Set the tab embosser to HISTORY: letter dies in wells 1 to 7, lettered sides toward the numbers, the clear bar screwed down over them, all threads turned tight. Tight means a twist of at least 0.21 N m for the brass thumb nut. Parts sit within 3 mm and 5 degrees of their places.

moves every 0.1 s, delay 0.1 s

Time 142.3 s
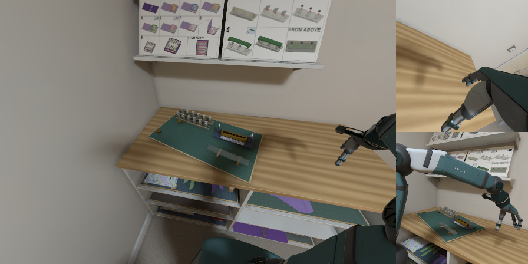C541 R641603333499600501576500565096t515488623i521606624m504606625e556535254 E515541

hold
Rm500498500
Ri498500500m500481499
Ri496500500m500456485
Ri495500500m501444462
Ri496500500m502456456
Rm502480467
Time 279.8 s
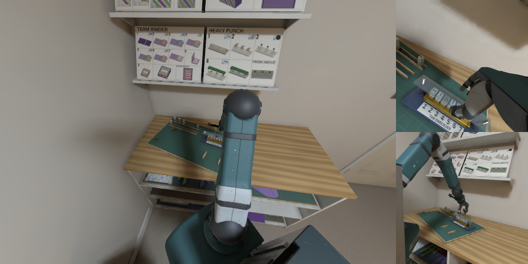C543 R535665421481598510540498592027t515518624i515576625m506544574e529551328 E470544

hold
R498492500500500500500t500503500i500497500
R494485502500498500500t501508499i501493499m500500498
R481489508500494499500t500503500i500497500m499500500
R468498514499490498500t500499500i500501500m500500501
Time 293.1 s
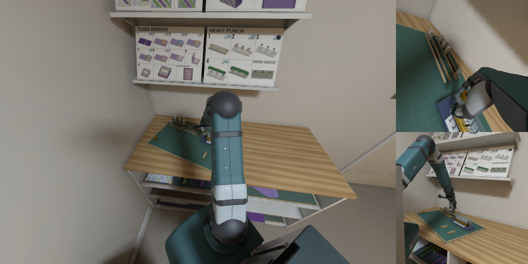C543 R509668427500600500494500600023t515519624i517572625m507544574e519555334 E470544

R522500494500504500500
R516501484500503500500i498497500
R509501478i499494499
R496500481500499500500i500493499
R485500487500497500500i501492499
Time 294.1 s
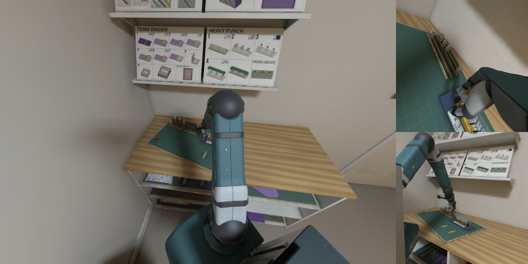C543 R509668422500600500494500600021t515519624i515567624m507544574e518553332 E470543

R516500515501503500500i499509502
R523500504500504500500i498510502
R525501494500505500500
R518501484
R508500478i499495499
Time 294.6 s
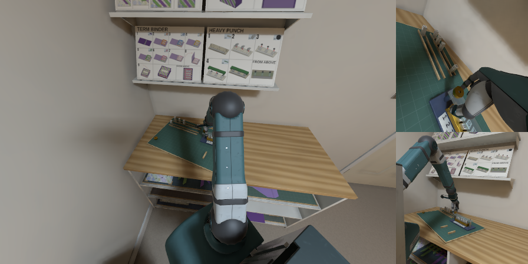C543 R515668427500600500498500600028t515519624i515581626m507544574e520555334 E470543

R496499477500499500500i500494499
R485500480499497500500i501492499
R476500494500495500500
R475500508500495500500i500498500
R483500521
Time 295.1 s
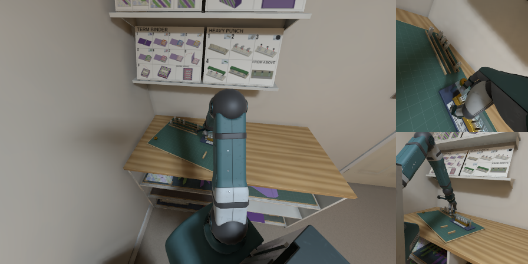C543 R510668419500600501494499600024t515519624i515574625m507544574e518552330 E470544

R493500527
R501500521
R506501512500501500500
R509500506500502500500
R510500505500502500500
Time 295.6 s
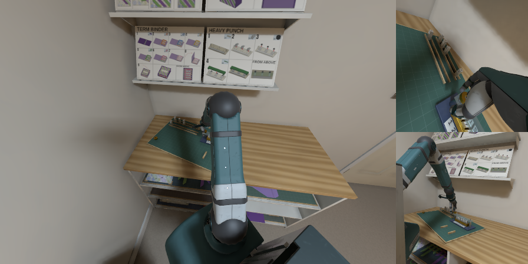C543 R508668428500600500494500600024t515519624i515574625m507544574e518556335 E470543

R510501505500502500500
R510501504
R506500502501501500500i501500500
hold
hold
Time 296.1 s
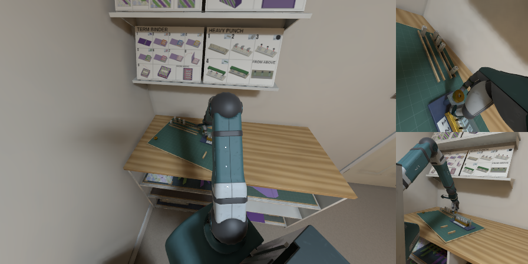C543 R513669430500600500496500600025t515519624i515574625m507544574e520557336 E470543

hold
Rt500505500i499495500
hold
Rt500505500i500495500
Rt500504500i500499500
R500500500t500504500
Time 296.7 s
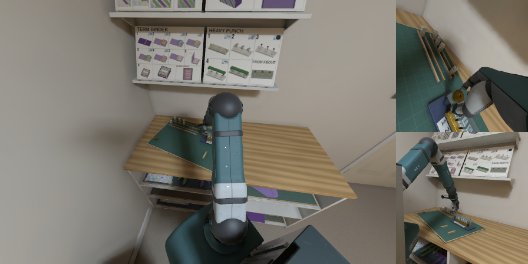C543 R513669430500600501497499600018t515524624i515571626m507544574e520557336 E470543

Rt500504500
Rt500504500
Rt500505500
hold
Rt500504500
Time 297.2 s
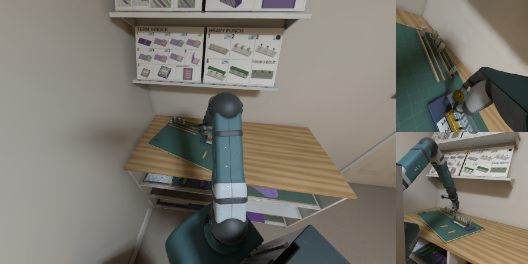C543 R513669430500600500497500600013t515529625i515571626m507544574e520557336 E470543

Rt500500499i500498500
Rt500505499i501493499
Rt501509497i502488497m500500497
Rt501513496i502485496
Rm500500497
Ri501487497m500500497
Rm500500497
Rm500500497
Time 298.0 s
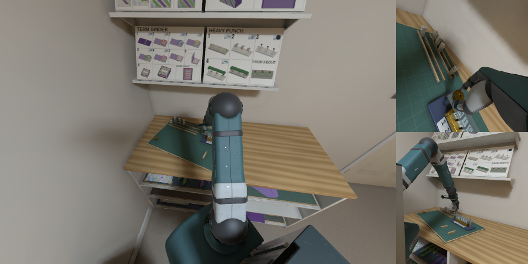C543 R513669430500600500497500600010t515532624i515569625m507544569e520557336 E470543

Rm500500497
hold
Rm500500497
hold
hold
Rm500501498
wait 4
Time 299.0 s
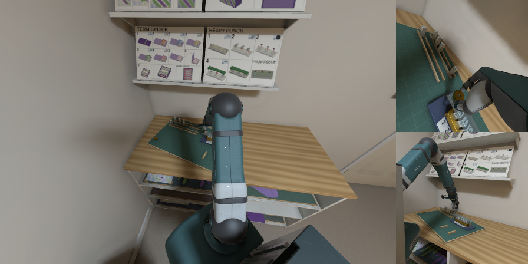C543 R513669430500600500496500600010t515532624i515570625m507545563e520557336 E470543

hold
Rt501507498i501493499m500500501
Rt500496500i500504500m500500502
Rt498495500i501505500m500500503
Rt493497500i507503500m500500503
Rt487502500i513498500m500500503
Rt484507500i515493500
Rt489508500i511492500
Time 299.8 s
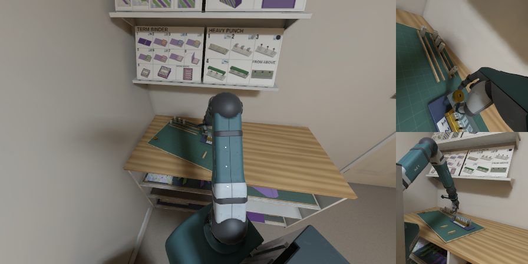C543 R513669430500600500497500600013t503530624i527571625m507545567e520557336 E470543

Rt498510500i503491499m500500501
Rt507513499i495488498
Rt511515498i492486496m500500501
Rt512508499i494489497m500500501
Ri495490497
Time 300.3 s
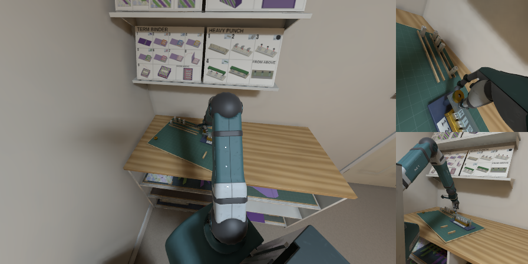C543 R513669430500600500496500600000t501539624i529564625m507545568e520557336 E470543

Rt512508498i494490497
Rt512509497i493490496m500500501
Rt513510496i492489496
Rt514511495i493488495
Ri494487496
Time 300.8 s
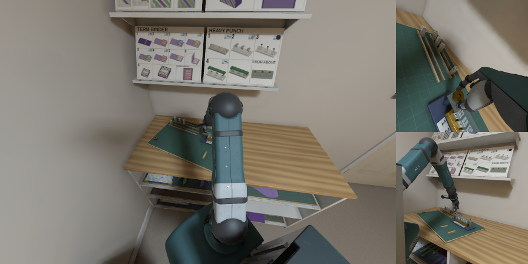C543 R513669430500600501496499600007t507534624i523568626m507545570e520557336 E470543

Rt511514495i495486496
Rt509515495
Rt504499499i497501500
Rt503496499i499504500
Rt501496499i499505500
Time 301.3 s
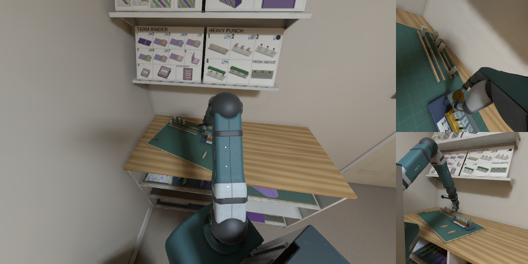C543 R513669430500600500496500600012t516531624i514570625m507545570e520557336 E470543

Rt496497500i504503500
Rt488500500i511499500
Rt483505500i516495500
Rt484508500i514492500
Rt493510500i507491499
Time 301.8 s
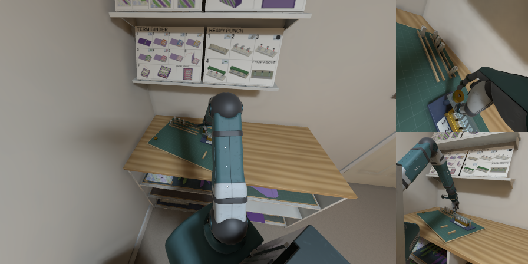C543 R513669430500600500497500600013t503530624i527571626m507545570e520557336 E470543

Rt503513499i498488498
Rt511515498i494486496
Rt513509499i493489497
hold
Rt512508498i494490497
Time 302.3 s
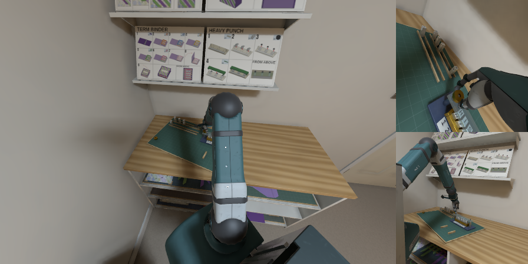C543 R513669430500600501497499600001t502538624i529565625m507545570e520557336 E470543

Rt512509497i493489496
Rt513510496i492489496
Rt514511496i492489496
Rt514512496i493488496
Rt513513495i494487496
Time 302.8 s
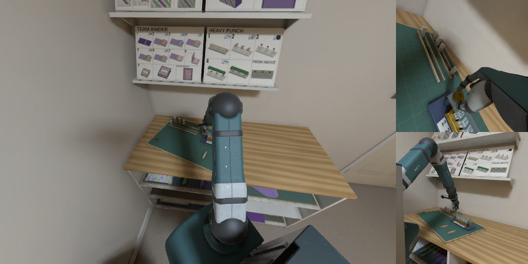C543 R513669430500600501496499600008t507533624i520569625m507545570e520557336 E470543

Rt512514495
Rt508499500i496501500
Rt507497500i498503500
Rt505495500i498505500
Rt499497500i501503500
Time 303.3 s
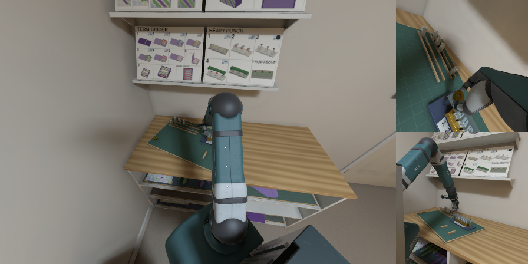C543 R513669430500600500496500600014t516530624i514572625m507545570e520557336 E470544

Rt491499500i508501500
Rt485504500i515496500
Rt483507500i516493500
Rt490509500i510492500
Rt499511499i501490499
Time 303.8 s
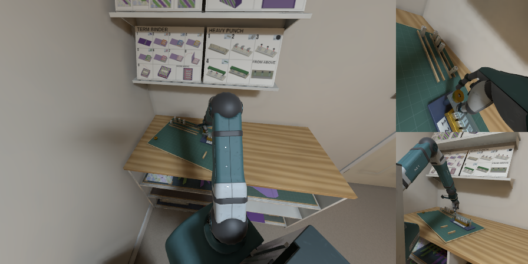C543 R513669430500600500497500600010t500532624i530569626m507545570e520557336 E470543

Rt509514498i495487497
Rt511514498i493486496
Rt512508499i494489497
Ri494490497
Rt512507498i493490497
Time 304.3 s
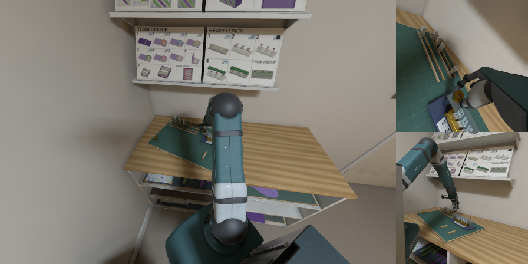C543 R513669430500600501496499600000t502539624i529564625m507545570e520557336 E470543

Rt513508497i492490496
Rt515508497i492489496
Rt516510496i493489496
Rt516511496i493488496
Rt517512496
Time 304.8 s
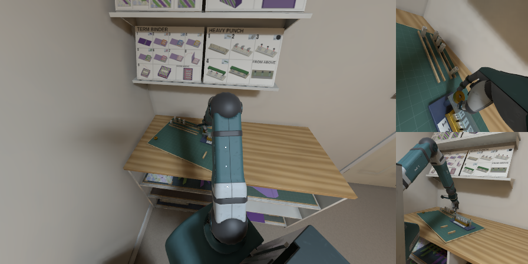C543 R512669430500600501496499600006t504535623i520568625m507545570e520557336 E470543

hold
Rt513497501i496503500
Rt512495501i496506500
Rt509495501i497505500
Rt497498500i504502500
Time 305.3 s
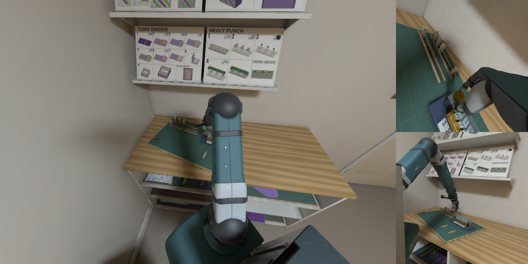C543 R512669430500600501496499600014t515529624i514573625m507545570e519557336 E470543

Rt487501500i512498500
Rt483506500i516494500
Rt486509500i513492500
Rt495510499i505491499
Rt505513499i497488498
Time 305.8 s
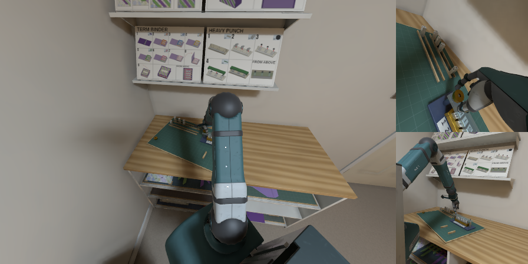C543 R513669430500600500496500600008t498533625i531568626m507545570e520557336 E470543

Rt511515498i493486497
Rt513509499i494489497
Ri494489497
Rt512508498i494489496
Rt513509497i493489496
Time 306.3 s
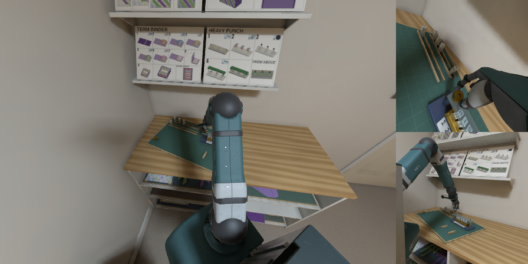C543 R513669430500600501497499600002t502538624i528565626m507545570e520557336 E470543

Rt514509497i493489496
Rt515510496i493489496
Rt515511496i493488496
Rt515512496i493487496
Rt515513496
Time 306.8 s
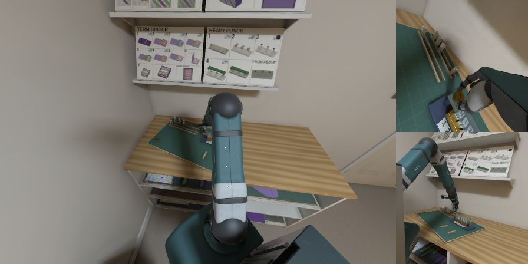C543 R512669430500600501496499600007t505534623i520568626m507545570e520557336 E470543

Rt512512497i498487497
Rt511505498i498495498
Rt512497500i498503499
Rt512495501i497505500
Rt508496501
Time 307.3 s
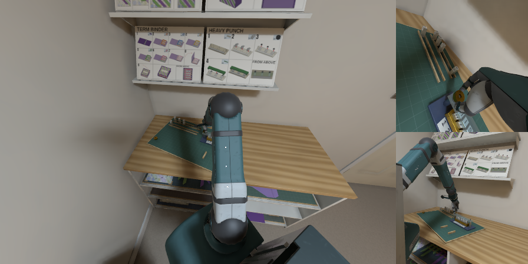C543 R512669430500600500496500600013t512530623i515571625m507545570e519557336 E470543

Rt502498500i499502500
Rt499499500i500501500
Ri501500500
Rt500499500i500499500m500500501
Rt500497500i501497500m500499503
Rt499496500i500496500m499499504
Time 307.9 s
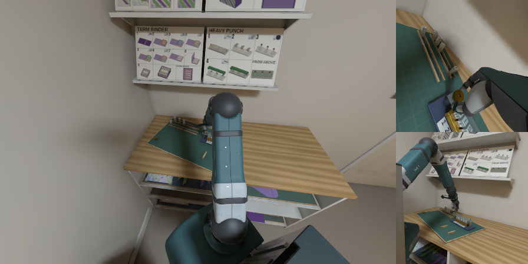C543 R513669430500600500497500600017t516527624i514574625m507544570e520557336 E470543

R500499500t499492500i501501500m499500502
R497493499502500500500m500500502
R492486498506499500500i500503500
R477487497516496501500
R461492495527493502500
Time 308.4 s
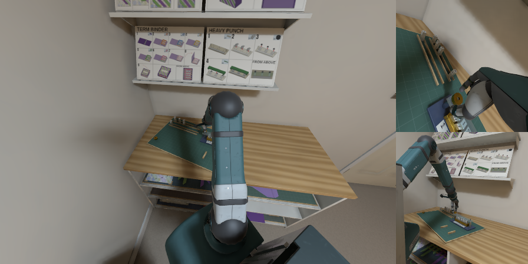C543 R510665430500600507495493600025t515519624i515574625m506544574e519555334 E470543

R451497494534491503500
R446500494537490505500
R440503494536489507500
R435505495533488508500
R432507497523488506500
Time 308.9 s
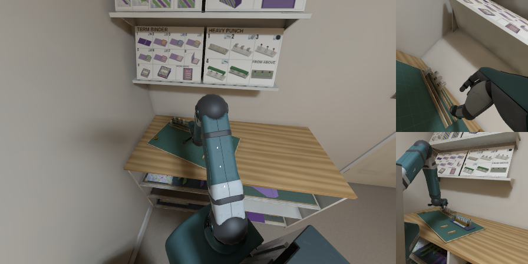C543 R483663430486578561482437576025t515519624i515575626m507544574e509559337 E470543

R430510499512488504500
R429511501497488499500
R429513502484489494500
R431513504474490489500
R434514505468491485500
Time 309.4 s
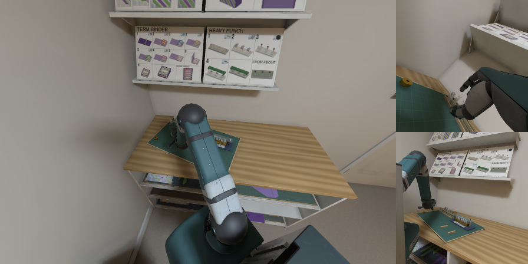C543 R448669431474578557467438571025t515519624i515575626m507544574e494570342 E470543

R440513504468492483500
R447512503470493483500
R457511503475495486500
R467511502481496489500
R479511500489497493500
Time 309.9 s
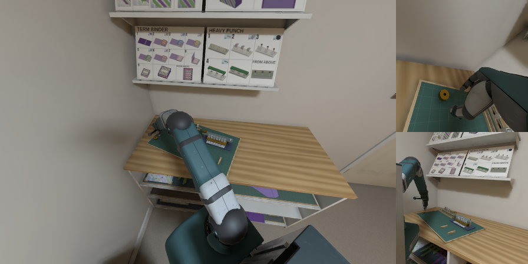C543 R420677431497600505447494584025t515519624i515575626m507544574e481581342 E470543

R489510500495498497500
R496506499498500499500
hold
hold
R498507499501499500500
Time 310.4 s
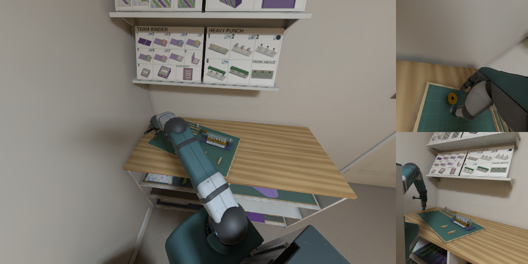C543 R418680431500600500446500584025t515519624i515575626m507544574e479586343 E470543

R496515499t500505501i500494500
R497517499
R499513499t500505500i500494500
R500506500t500505500i500494500
Rt500506500i500494500
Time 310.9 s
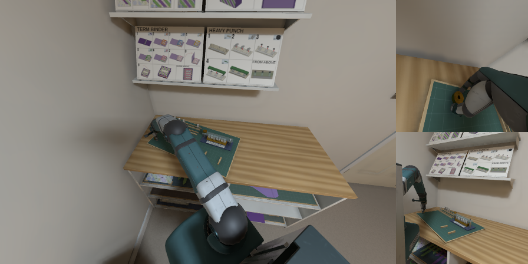C543 R416686430500600500445500583018t515524625i515569626m507544574e478589344 E470543

Ri500499500
Rt500501499i500497499
Rt501505498i501492498m500500499
Rt501510497i502487497m500500497
Rt501513497i502485496
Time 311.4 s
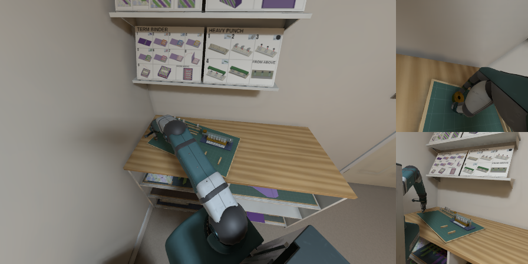C543 R416686431500600500445500583014t515526624i515566625m507544574e478590344 E470543

Rt501513497i502487496m500500497
R500498500t501514497m500500497
R500491500m500500497
R500481499m500500497
R502468499
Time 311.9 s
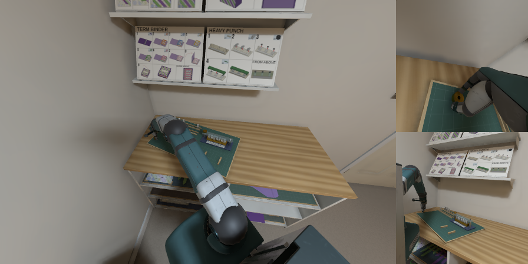C543 R416684431500600500445500583013t516527624i515565625m507544569e478589344 E470543

R506459499m500500497
R519458498500502500500
R534465495500504500500
R546476494500506500500m500500497
R552486494499507500500
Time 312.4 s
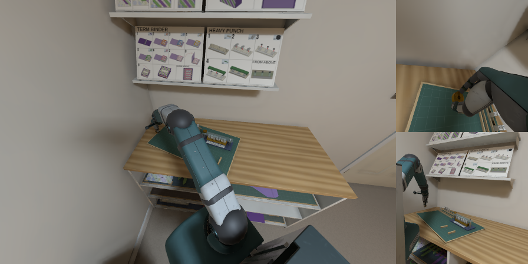C543 R426665429500600501448499585012t516527624i515565625m507544566e484574339 E470543

R554494493499507500500
R555497493499507499500m500501499
R556499493499508499500
R556500494500508500500
R556501494500509500500
